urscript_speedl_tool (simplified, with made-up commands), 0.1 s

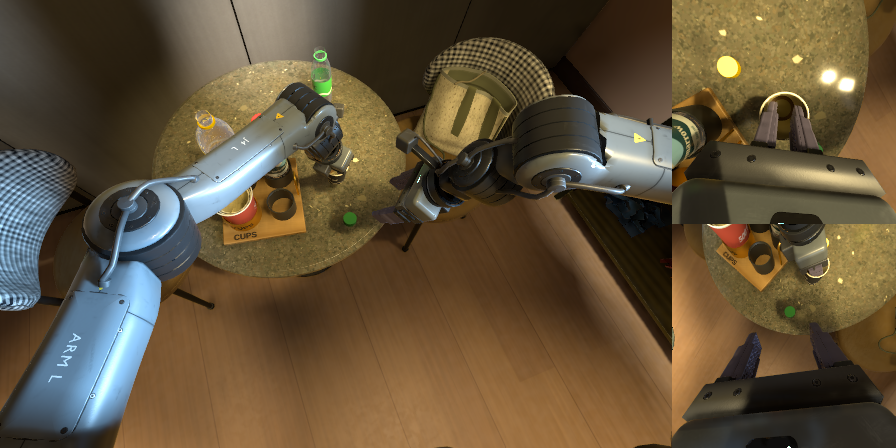R 102 519 251, -44 87 24, 48 -1 88, 69. L 0 664 414, 15 95 27, 88 0 -47, 21. Base. Camera 1540, 0 93 36, 100 0 0

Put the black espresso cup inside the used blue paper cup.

right: speedl(in_tool([0.000, 0.000, 0.000, 0.00, 0.00, 0.00]), a=5)
right: rq_move(68)
left: speedl(in_tool([-0.082, -0.065, -0.240, 0.00, 0.00, 0.00]), a=5)
left: rq_move(192)
set_base([0.000, 0.000, 0.00])
